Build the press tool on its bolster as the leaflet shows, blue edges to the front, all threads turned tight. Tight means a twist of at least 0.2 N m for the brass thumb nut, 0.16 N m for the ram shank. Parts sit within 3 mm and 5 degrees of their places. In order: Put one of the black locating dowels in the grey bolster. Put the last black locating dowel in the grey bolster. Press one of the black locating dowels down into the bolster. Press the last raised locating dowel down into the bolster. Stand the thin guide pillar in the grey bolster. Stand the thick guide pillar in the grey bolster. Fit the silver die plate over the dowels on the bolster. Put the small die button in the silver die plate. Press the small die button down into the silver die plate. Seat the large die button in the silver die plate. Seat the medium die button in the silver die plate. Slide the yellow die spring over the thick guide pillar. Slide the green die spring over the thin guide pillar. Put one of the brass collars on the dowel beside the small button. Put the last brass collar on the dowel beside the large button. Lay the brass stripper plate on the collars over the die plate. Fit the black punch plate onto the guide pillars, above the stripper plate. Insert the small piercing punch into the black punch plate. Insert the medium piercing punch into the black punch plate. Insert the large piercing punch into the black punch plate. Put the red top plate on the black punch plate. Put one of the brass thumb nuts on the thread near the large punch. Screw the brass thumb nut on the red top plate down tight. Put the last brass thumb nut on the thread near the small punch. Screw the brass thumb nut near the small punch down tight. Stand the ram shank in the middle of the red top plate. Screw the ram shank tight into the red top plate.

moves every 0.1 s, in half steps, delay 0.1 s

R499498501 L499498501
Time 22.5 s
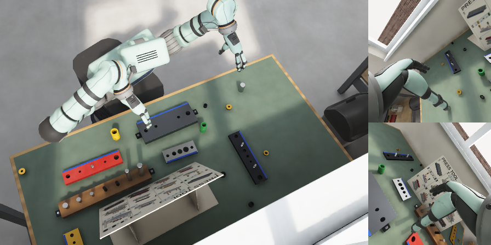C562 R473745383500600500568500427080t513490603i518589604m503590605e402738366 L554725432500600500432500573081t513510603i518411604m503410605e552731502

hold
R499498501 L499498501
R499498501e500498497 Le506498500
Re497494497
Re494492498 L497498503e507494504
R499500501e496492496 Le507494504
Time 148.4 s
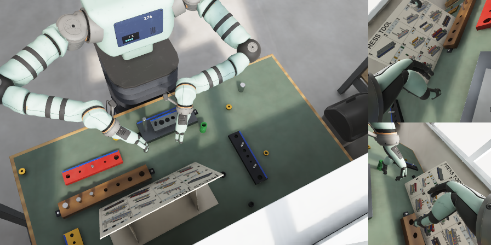C562 R470757361517599498588484455069t512498604i520580606m506581605e370702382 L509783384500600496504504600036t513485604i521436605m505437605e573730449

L538500496500492500500
L568502493500486500500
L591504487501480501500
L601506480503478500500
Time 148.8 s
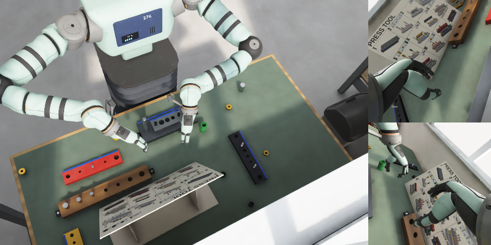C562 R470757361517599499588484455069t512498604i520580606m506581605e371702382 L517784382500600496498504600037t513485604i521436605m505436605e576729453

L602506470501476499500
L595504453500476500500
L585504437500476500500e490492481
L567504421501476499500e470494458
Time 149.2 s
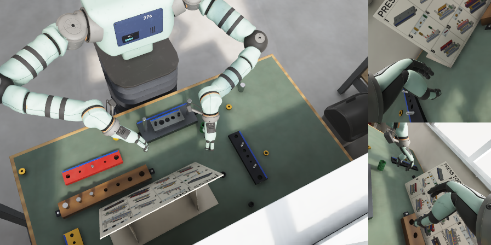C562 R470757361517599498588484455069t512498604i520580606m506581605e370702382 L540786375500600498480502598037t513485604i521436605m505436605e580727457

L550504410501478499500e452502442
L537506415500480500500e445506441
L527512427500482500500
L515524452499484499500
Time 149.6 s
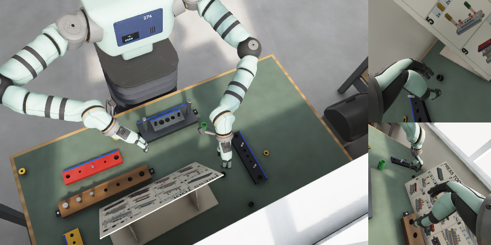C562 R470757361517599498588484455069t512498604i520580606m506581605e371702382 L553788356500600500464500593037t513485604i521436605m505436605e571727446

L507536477499488499500
L502532491499494499500
L500522500
L499510501
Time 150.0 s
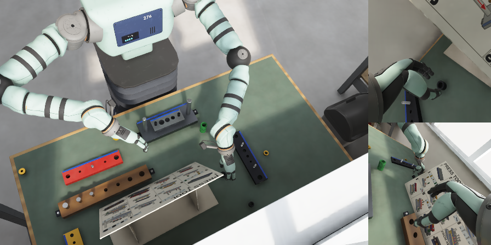C562 R470757361517599498588484455069t512498604i520580606m506581605e370702382 L555795349500600501456499590037t513485604i521436605m505436605e563731440

L500502503
hold
hold
hold
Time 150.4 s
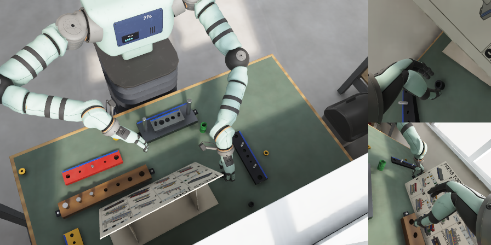C562 R470757361517599498588484455069t512498604i520580606m506581605e370702382 L555797349500600500456500590037t513485604i521436605m505436605e562732440

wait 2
L499508501
L499518501
L499520501
L499518501499498501500
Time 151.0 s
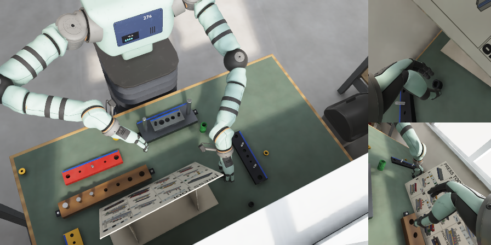C562 R470757361517599498588484455069t512498604i520580606m506581605e370702382 L555800349500600500456500590037t513485604i521436605m505436605e561733440

L500510503
hold
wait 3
Lt500495500i499505500m500505500
hold
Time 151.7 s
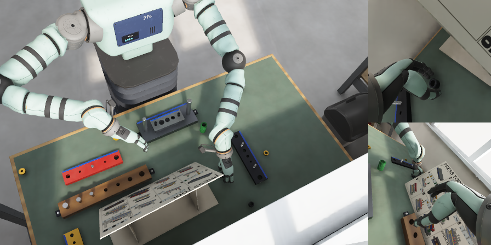C562 R470757361517599498588484455069t512498604i520580606m506581605e370702382 L555802348500600500455500589037t513485604i521436605m505436605e559735439

Li500505500m500505500
Lt500497500i500505500m500505500
Lt500497500i500505500m500505500
Lt500497500i500505500m500505500
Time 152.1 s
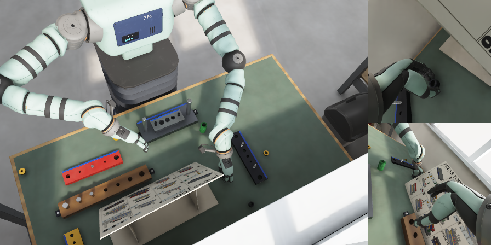C562 R470757361517599498588484455069t512498604i520580606m506581605e370702382 L555802348500600500455500589026t513481604i520442605m505442605e559735439

Lt500497500i500505500m500505500
Lt500497500i500505500m500505500
Lt500501500i500505500m500500499
Lt500497499i500501499m500501499
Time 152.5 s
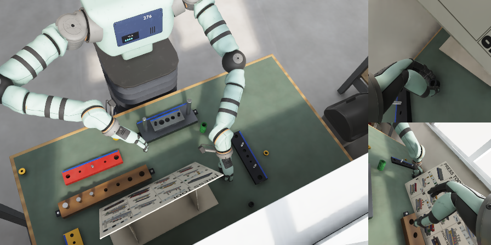C562 R470757361517599498588484455069t512498604i520580606m506581605e370702382 L555802348500600500455500589019t513479604i520447606m505447605e559735439

L500498503t501491498i499502499m500503499
Lt501486497i499504498m500506498
Lt501490498i499504499m500504499
Lm499505498
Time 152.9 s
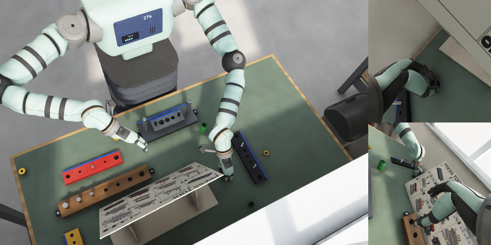C562 R470757361517599498588484455069t512498604i520580606m506581605e370702382 L555802348500600500455500589017t513477604i520449605m506447605e559735439

Li499505498
hold
Lt500490497m500505498
R495496512500494500500 L499486504500502500500
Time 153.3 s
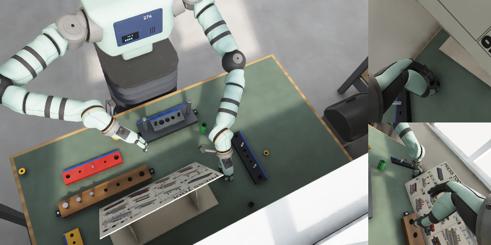C562 R470757361517599498588484455069t512498604i520580606m506581605e370702382 L555802348500600500455500589017t513477604i520449605m505448605e559735439

R487496526500486500500 L499468507
R477496544500476500500 L491458522500504500500t501489498
R467494562500466500500 L479458545500508500500i499505499m500506498
R468494560499466501500 L465466570500510500500t501488497i499506499e555482540
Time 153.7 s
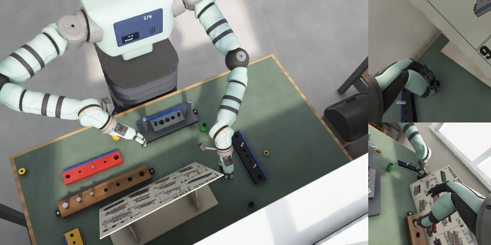C562 R467756366517599500592484465069t512498604i520580606m506581605e367700385 L554797350500600500457500590017t513477604i520449605m505448605e563732441

R479494542499476501500 L451474592500510500500t501487496i499507498e555486549
R489496525500486500500 L441480603501512501500m500507497e547494549
L433482603501514501500e537496543
L427484598501514501500e523500531
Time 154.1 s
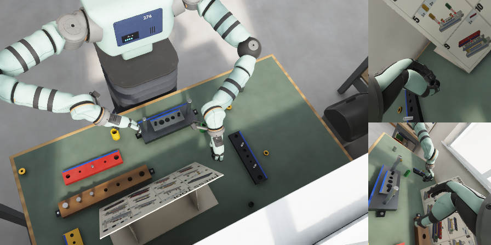C562 R462756375517599502597484483069t512498604i520580606m506581605e362697389 L543791368500600499464501593016t513477604i520449605m505448605e575730452

L419482591503512500500e512500516
L409480585503512500500
L400480574501514501500
L393480563501514501500
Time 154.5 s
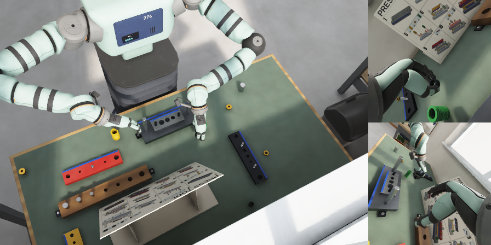C562 R462756375517599503597484483069t512498604i520580606m506581605e362697389 L526787388500600499473501596016t513477604i520449605m506448605e578730456

L387480550503514500500
L392484538503512500500
L406490531501510501500
L429502526500508500500
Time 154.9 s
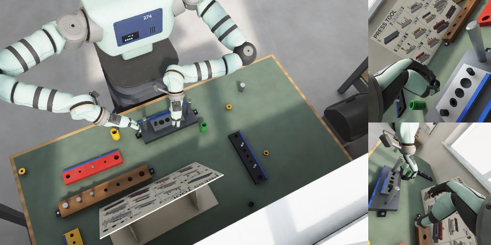C562 R462756375517599503597484483069t512498604i520580606m506581605e362697389 L502784399500600500483500599016t513477604i520449605m506448605e569735447

L457522518500508500500e471518485
L479532511500506503500
L495528506
L500518503
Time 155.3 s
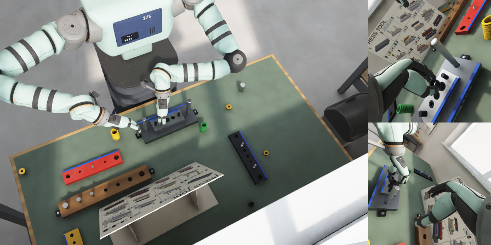C562 R462756375517599503597484483069t512498604i520580606m506581605e363697389 L491788403500600500489500599016t513477604i520449605m506448605e561739443

L500506503
L500500503
hold
hold
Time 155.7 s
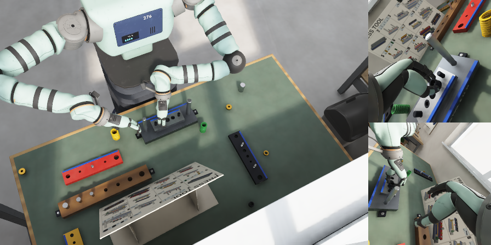C562 R462756375517599503597484483069t512498604i520580606m506581605e362697389 L490791403499600500489500599016t513477604i520449605m506448605e561741444

hold
hold
R503498505 L503496503
hold
hold
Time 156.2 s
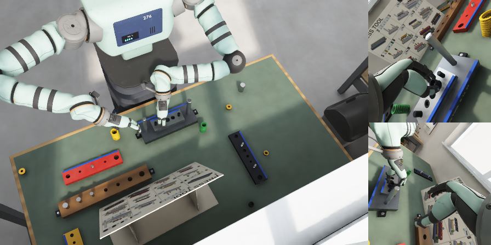C562 R462756376517599503597484483069t512498604i520580606m506581605e363697389 L491791403499600500489500599016t513477604i520449605m506448605e561741444

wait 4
L500498503
L499498501
L499498501501500499500
hold
L500500503
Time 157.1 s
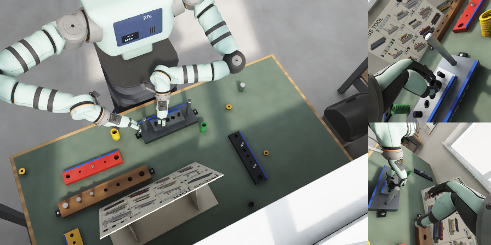C562 R462756376517599503597484483069t512498604i520580606m506581605e363697389 L490791403500600500489500599016t513477604i520449605m506448605e561741444

L500504503
L500506503
L502506504
hold
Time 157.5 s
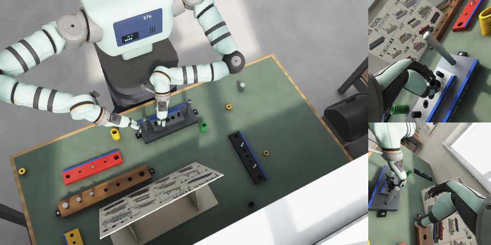C562 R462756376517599503597484483069t512498604i520580606m506581605e363697389 L490792403500600501489499599016t513477604i520449605m506448605e560742444

hold
hold
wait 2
Lt500493498i500503499m500504498
Lt501500500i500501500m500501500
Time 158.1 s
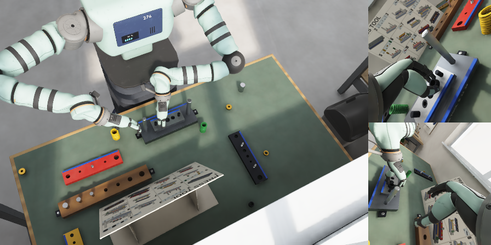C562 R462756376517599503597484483069t512498604i520580606m506581605e363697389 L490793403500600501489499599016t513477604i520449605m506448605e561742444

Lt500501500i500499500m500499500
Lt500501500i500498500m500498500
Lt500501500i500497500m500497500
Lt500502500i500497500m500497500
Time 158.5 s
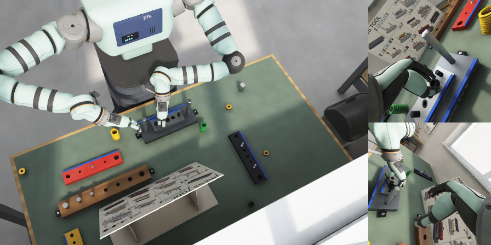C562 R462756376517599503597484483069t512498604i520580606m506581605e363697389 L490793403500600501489499599020t513480604i520447605m506446605e561742444

Lt500506500i500491500m500492500
Lt500504500
hold
hold
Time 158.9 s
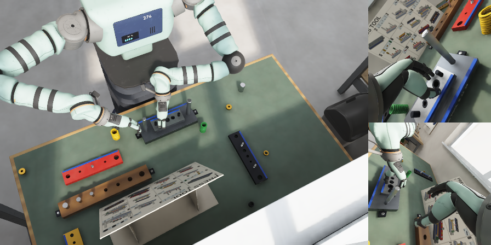C562 R462756376517599503597484483069t512498604i520580606m506581605e363697389 L490793403500600501489499599032t513484604i520439605m506439605e561742444

L500492503497500500500
L500480503
L499474510494500500500
L500480521493500499500
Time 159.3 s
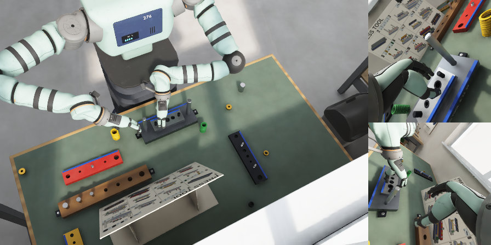C562 R462756376517599503597484483069t512498604i520580606m506581605e363697389 L490790403500600499489501599034t513484604i520438605m506438605e561741444

L500486527
L499492526497500500500
L498498520497500500500
hold
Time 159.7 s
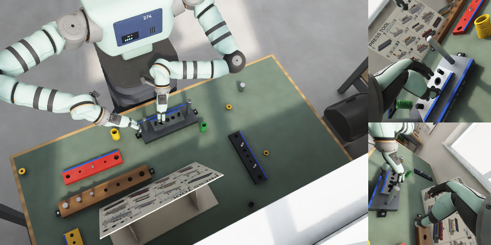C562 R462756376517599503597484483069t512498604i520580606m506581605e363697389 L490788408500600495489505599034t513484604i520438605m506438605e561742445

L500502503e500496497
L500510503
L500516503
L501518501
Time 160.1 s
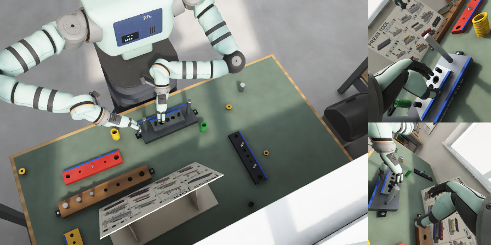C562 R462756376517599503597484483069t512498604i520580606m506581605e363697389 L490790408500600495489505599034t513484604i520438605m506438605e561743446

L503518503
L502518504
L500516503
R501496501501500501500 L500516503
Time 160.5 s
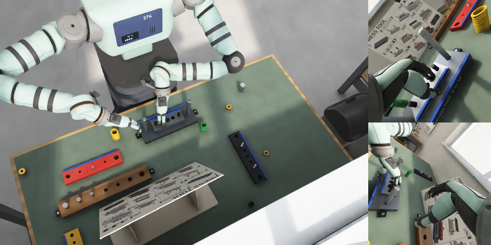C562 R462756376517599503597484483069t512498604i520580606m506581605e363697389 L490794408500600494489506599033t513484604i520438605m506438605e561745447

L500520503
R500498500500500500500 Li500499501m500499501
L500508506
L500490506i500498501m500498502e501490493
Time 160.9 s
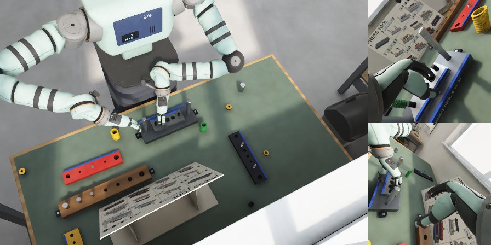C562 R462756376516599503597484483069t512498604i520580606m506581605e363697389 L490794408500600493489507599033t513484604i520439605m505439604e561745447

L500474503
L501464501
L502470504
L500484506i500501500m500501499
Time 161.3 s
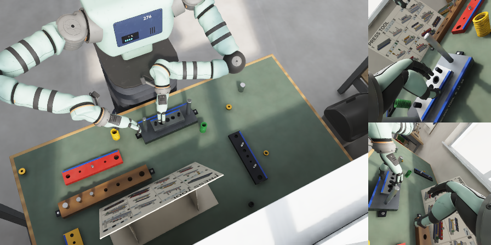C562 R462756375516599503597484483069t512498604i520580606m506581605e363697389 L490789408500600495489505599035t513484604i520437605m505437606e561743446

hold
hold
hold
hold
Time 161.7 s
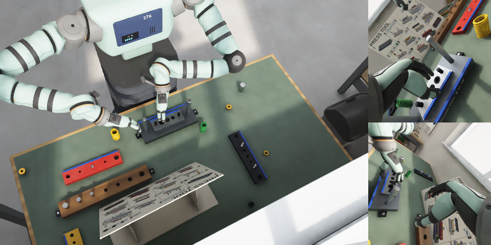C562 R462756376516599503597484483069t512498604i520580606m506581605e363697389 L490788408500600495489505599034t513484604i520438605m505438605e562743445

hold
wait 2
L514488499500502500500
L531478492500506500500
R503498503 L556464485500510500500
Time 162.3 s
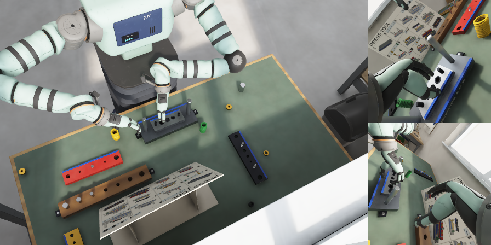C562 R462756376516599503597484483069t512498604i520580606m506581605e363697389 L491787408500600495489505599034t513484604i520438605m505438605e563742446

L578452481500514500500
L588444476499516501500e577418549
L592442474499518501500
L592442474500518500500
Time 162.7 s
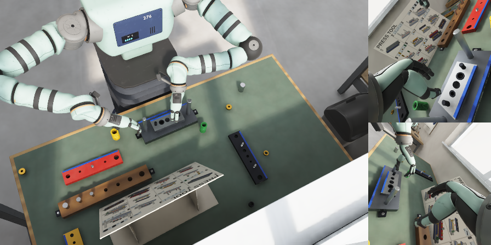C562 R462756376516599503597484483069t512498604i520580606m506581605e363697389 L507778403499600495499505600034t513484604i520438605m505438605e577727454

L591442476500516500500
L589442475500516500500
L586444475499518499500
L576450477499516499500
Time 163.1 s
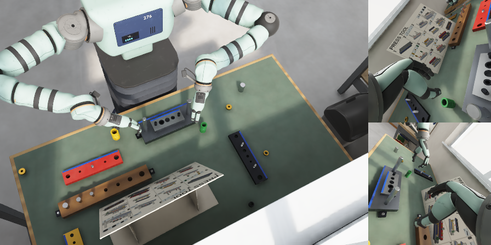C562 R462756376516599503597484483069t512498604i520580606m506581605e363697389 L527766397499600495513505599034t513484604i520438605m505438605e589711468

L564456482500512500500
L543470490500508500500
L524482494
L510492498500502500500
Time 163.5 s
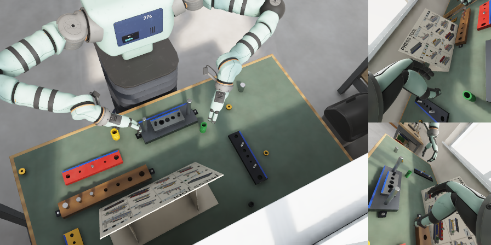C562 R462756376516599503597484483069t512498604i520580606m506581605e363697389 L541757393498600495522505597034t513484604i520438605m505438605e591703477

L501496501
hold
hold
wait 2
L497500503
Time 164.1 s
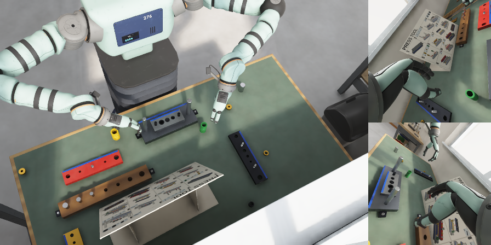C562 R462756376516599503597484483069t512498604i520580606m506581605e363697389 L543756392498600495523505597034t513484604i520438605m505438605e592703477

hold
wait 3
R500496503
Re500502500 L500496503e500498500
Re500506500 Le501502499
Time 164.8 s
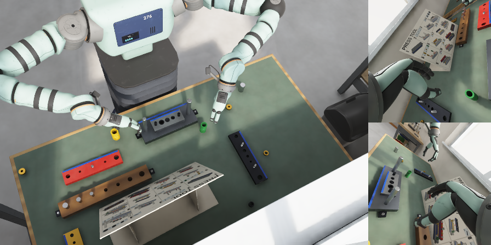C562 R462756376516599503597484483069t512498604i520580606m506581605e363697389 L542756392498600495523505597034t513484604i520438605m505438605e591703477

R499496501
Re499510501 Le501510499
Re497514503 L499494501e501512499
Re499518501 Le503514497
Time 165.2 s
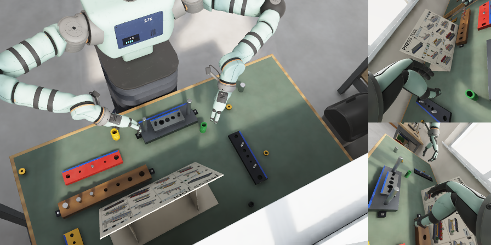C562 R462756375516599503597484483069t512498604i520580606m506581605e362698389 L542756392498600495523505597034t513484604i520438605m505438605e592704477

R500494503e497516503 Le503514497
Re497516503 L500492503e503514500
Re499522501 Le504518498
R500494503e499522501 Le503518497
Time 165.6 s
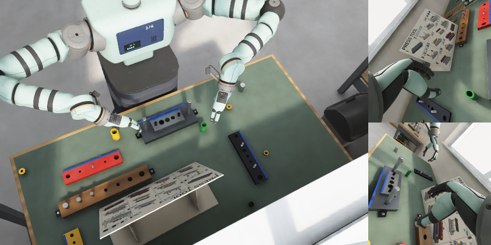C562 R462756376516599503597484483069t512498604i520580606m506581605e362702390 L542756392498600495523505597034t513484604i520438605m505438605e593707477

Re499524501 Le503520497
Re499526501 Le504520496
Re499528501 Le504522496
Re499528501 Le504522496
